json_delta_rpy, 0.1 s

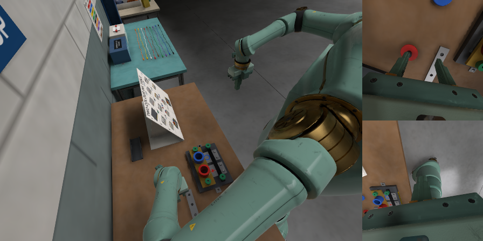R 376 -156 233, 0 0 -100, -35 -94 0, 0. L 274 414 73, 4 -2 -100, -41 -91 0, 60. Base. Camera 56 500 806, 51 -41 -76, -71 -70 -10

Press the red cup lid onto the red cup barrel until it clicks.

{"left": {"position": {"x": 0.8, "y": 11.9, "z": -5.2}, "rotation": {"roll": 0.3, "pitch": 0.3, "yaw": 2.5}}}
